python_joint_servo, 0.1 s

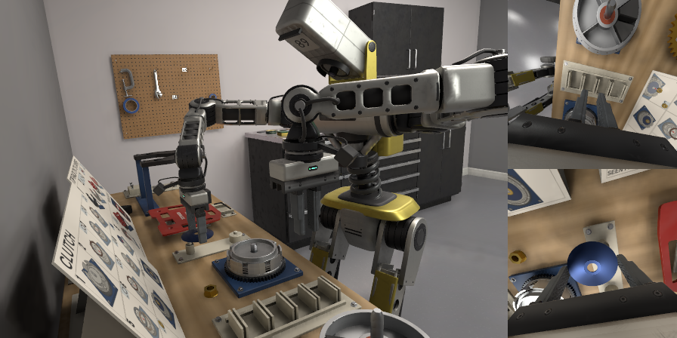R joints 98 42 -115 96 -86 69 -113, 467 -205 69, 0 0 -100, -25 -97 -1, 87. L joints 104 41 -100 96 100 -88 -50, 468 181 191, 0 0 -100, 97 -25 0, 18. Torso joints 426. Base. Camera 881 531 416, -64 -74 -22, -75 66 -7
right.servo_j([1.705, 0.725, -2.011, 1.668, -1.501, 1.207, -1.978])
right.gripper.move(0.087)
left.servo_j([1.811, 0.711, -1.751, 1.672, 1.749, -1.532, -0.880])
left.gripper.move(0.018)
torso.move(0.426)
base.move(0.000, 0.000, 0.000)

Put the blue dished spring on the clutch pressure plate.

right.servo_j([1.732, 0.658, -1.980, 1.727, -1.489, 1.241, -1.856])
right.gripper.move(0.074)
